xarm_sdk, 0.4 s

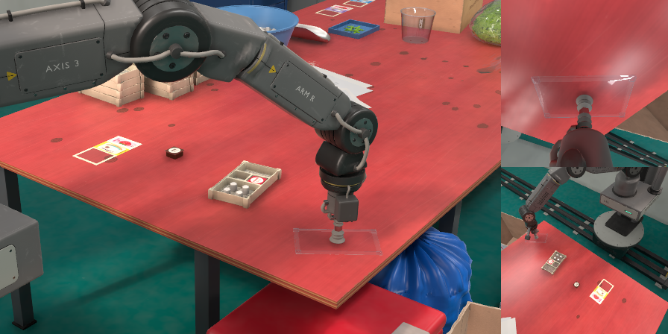R 621 -275 4, 0 0 -100, 76 -65 0, 40. Base. Camera -382 -844 680, 72 54 -43, 60 -80 2
arm.set_servo_cartesian([621.2, -275.0, 4.0, -179.9, 0.2, 49.6])
arm.set_gripper_position(850)
base.move(0.0, 0.0, 0.0)

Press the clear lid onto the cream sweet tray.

arm.set_servo_cartesian([621.3, -275.0, 0.3, -180.1, 0.1, 49.5])
arm.set_gripper_position(0)
base.move(0.0, -0.2, 0.0)
